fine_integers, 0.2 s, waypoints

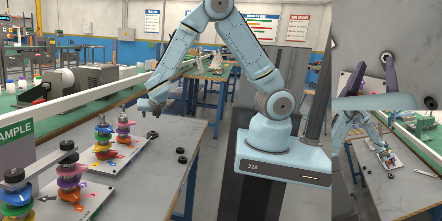R 87 -446 98, -61 -21 -77, -32 95 0, 44. Camera 1038 -144 404, -93 -26 -27, -28 96 6
8703,-44608,9802,3952,-24161,1451,4435

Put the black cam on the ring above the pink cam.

7541,-43961,6383,3878,-24164,1436,4437
